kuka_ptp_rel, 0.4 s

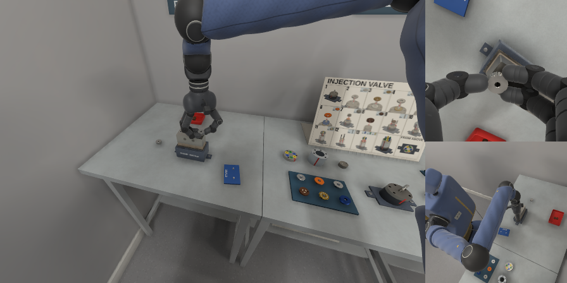R joints 122 16 -100 115 -76 27 79, 605 69 119, 0 0 -100, -34 94 0, 14, tips 0 -21 159, 15 16 160, -15 16 160. Torso joints 504. Base. Head 3 40. Camera 141 2 479, 76 4 -65, 5 -100 0

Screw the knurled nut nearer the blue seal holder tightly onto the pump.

PTP_REL {A1 0.68, A2 -0.14, A3 -0.62, A4 0.07, A5 0.63, A6 0.44, A7 39.24}
GRIP(0.5)
SET_torso({t1 -1.0})
